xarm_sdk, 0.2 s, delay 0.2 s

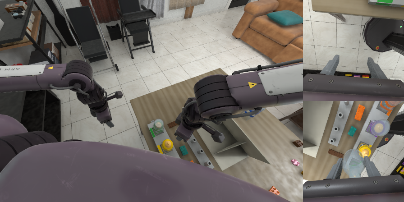R 296 -73 239, 0 -1 -100, -92 38 -1, 53. L 295 279 193, 0 0 -100, -79 -62 0, 72. Base. Head 14 57. Camera 122 19 718, 52 13 -84, 25 -97 0
right.set_servo_cartesian([296.5, -73.4, 239.0, -179.7, -0.2, -112.4])
right.set_gripper_position(408)
left.set_servo_cartesian([294.6, 279.1, 193.5, 179.7, 0.0, -52.0])
left.set_gripper_position(554)
base.move(0.0, 0.0, 0.0)
head.move(14.3, 57.4)

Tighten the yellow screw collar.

right.set_servo_cartesian([261.1, -30.6, 192.6, -179.8, 0.1, -112.5])
right.set_gripper_position(391)
left.set_servo_cartesian([294.4, 279.6, 193.7, 179.9, 0.1, -52.1])
base.move(0.2, 0.2, 0.0)
